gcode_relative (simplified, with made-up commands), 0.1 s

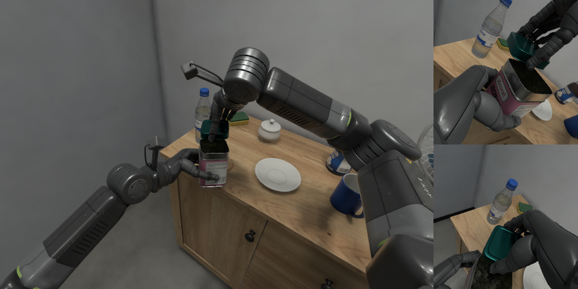R 546 -271 187, 12 18 -98, 86 -51 1, 76, tips 15 2 126, 21 93 128, 4 92 125, -12 93 121, -27 92 108. L 486 -242 96, -36 -86 -36, -93 35 10, 67, tips 17 -6 125, 20 -88 125, 3 -88 125, -13 -88 122, -28 -85 109. Camera 140 -45 500, 67 -40 -63, -47 -88 6

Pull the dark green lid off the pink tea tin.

T1 G91 G1 X1.3 Y-8.9 Z-7.3 A0.5 B-0.3 C-3.9 S61.1
T2 G91 G1 X-21.9 Y3.3 Z3.7 A1.5 B2.0 C0.1 S51.6
